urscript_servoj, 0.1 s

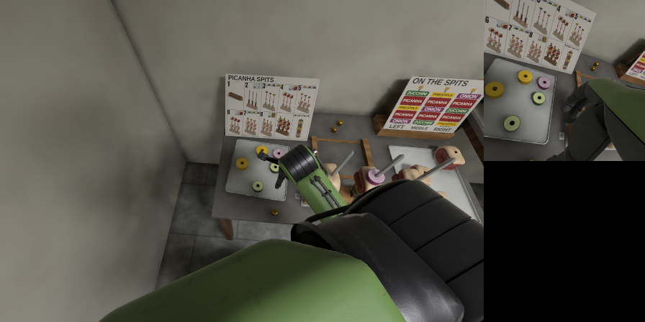R joints -16 22 134 -101 64, 332 -268 271, -7 19 -98, 59 -78 -19, 69, tips 15 6 124, 24 90 126, 6 89 125, -10 40 66. Torso joints 876. Base. Camera 110 -27 894, 46 -20 -87, -40 -92 0
servoj([-0.2819, 0.3875, 2.3333, -1.7646, 1.1143])
rq_move(72)
set_thumb([0.015, 0.006, 0.124])
set_index([0.024, 0.090, 0.126])
set_middle([0.006, 0.089, 0.125])
set_ring([-0.010, 0.040, 0.066])
set_torso([0.876])
set_base([0.000, 0.000, 0.0000])

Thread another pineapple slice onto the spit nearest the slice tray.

servoj([-0.2295, 0.3591, 2.1527, -1.5631, 1.0939])
set_thumb([0.015, 0.005, 0.124])
set_index([0.024, 0.089, 0.126])
set_ring([-0.010, 0.040, 0.067])
set_base([0.000, 0.000, 0.0002])
